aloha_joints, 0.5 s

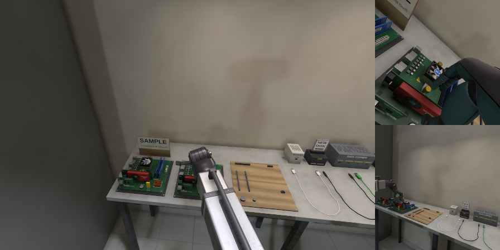R joints -14 94 62 -14 -60 23, 685 136 114, -1 -2 -100, 100 -10 0, 52, tips 15 14 122, 24 81 123, 6 81 123, -8 31 78, -18 32 71. Torso joints 635. Base. Camera 44 173 782, 85 1 -52, 2 -100 0
[-0.250, 1.638, 0.062, -0.253, -1.044, 0.404, 0.56, 0.015, 0.014, 0.122, 0.024, 0.081, 0.123, 0.006, 0.081, 0.123, -0.008, 0.031, 0.078, -0.018, 0.032, 0.071, 0.635, 0.000, 0.000, 0.000]

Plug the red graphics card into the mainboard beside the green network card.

[-0.110, 1.717, 0.034, -0.145, -1.091, 0.231, 0.99, 0.015, -0.007, 0.122, 0.024, 0.102, 0.120, 0.006, 0.103, 0.123, -0.008, 0.031, 0.078, -0.018, 0.032, 0.071, 0.635, 0.000, 0.000, 0.000]
